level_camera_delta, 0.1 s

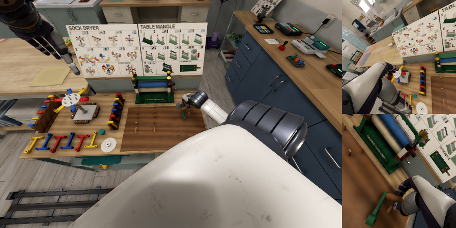R 104 622 461, 10 99 4, -32 0 95, 16, tips 15 30 124, 23 61 125, 6 61 125, -10 41 57, -21 41 52. L -317 214 334, 0 100 0, 63 0 -78, 96, tips 15 12 123, 21 -106 124, 4 -106 125, -13 -107 122, -28 -104 102. Base. Head -39 57. Camera 692, 0 84 54, 100 0 0

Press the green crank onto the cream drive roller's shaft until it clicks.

R498496500506497482485t502518494i499491497m500492497r500501499l500500500 L500500500 B500500500 E500500
